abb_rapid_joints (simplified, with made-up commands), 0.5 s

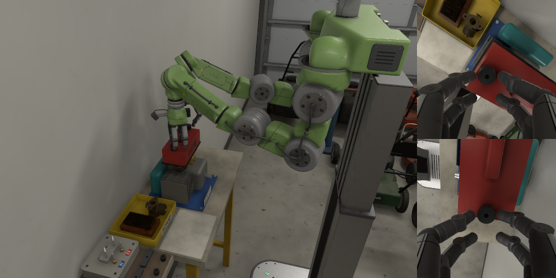R joints -13 8 81 27 112 157 115, 553 -91 1140, -1 0 -100, 99 17 -1, 29, tips 19 -22 146, 18 22 146, -18 21 146, -18 -22 146. L joints -15 4 85 28 111 158 -113, 537 79 1140, 0 0 -100, 52 -85 0, 29, tips 18 22 146, 18 -23 147, -18 -22 146, -18 22 147. Torso joints 840. Base. Camera 156 1040 1771, 23 -83 -51, -96 -27 0
T_ROB_R: MoveAbsJ [-12.9,8.2,80.6,27.1,112.1,156.8,115.5], v10, fine, tool0;
T_ROB_R: g_MoveTo 28.8;
T_ROB_R: Set_thumb [18.6,-22.5,146.2];
T_ROB_R: Set_index [18.4,22.3,146.3];
T_ROB_R: Set_middle [-18.4,21.4,146.3];
T_ROB_R: Set_ring [-18.4,-21.8,146.2];
T_ROB_L: MoveAbsJ [-14.6,3.8,84.5,28.0,111.2,158.1,-112.7], v10, fine, tool0;
T_ROB_L: g_MoveTo 29.0;
T_ROB_L: Set_thumb [18.4,22.5,146.3];
T_ROB_L: Set_index [18.4,-22.5,146.5];
T_ROB_L: Set_middle [-18.4,-21.7,146.4];
T_ROB_L: Set_ring [-18.4,22.1,146.7];
Set_torso [840.2];
Set_base [0.0,0.0,0.0];

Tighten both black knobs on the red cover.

T_ROB_R: MoveAbsJ [-13.8,13.8,74.6,27.0,113.7,155.5,49.6], v50, fine, tool0;
T_ROB_R: g_MoveTo 28.7;
T_ROB_R: Set_thumb [18.6,-21.7,146.2];
T_ROB_R: Set_index [18.4,22.4,146.3];
T_ROB_R: Set_middle [-18.4,21.7,146.3];
T_ROB_R: Set_ring [-18.4,-22.2,146.2];
T_ROB_L: MoveAbsJ [-14.9,9.8,81.5,22.8,117.1,151.7,-38.3], v50, fine, tool0;
T_ROB_L: g_MoveTo 28.9;
T_ROB_L: Set_thumb [18.4,22.6,146.3];
T_ROB_L: Set_index [18.4,-22.3,146.5];
T_ROB_L: Set_middle [-18.4,-21.3,146.0];
T_ROB_L: Set_ring [-18.4,22.0,146.7];
Set_torso [844.2];
Set_base [0.1,-0.2,0.0];
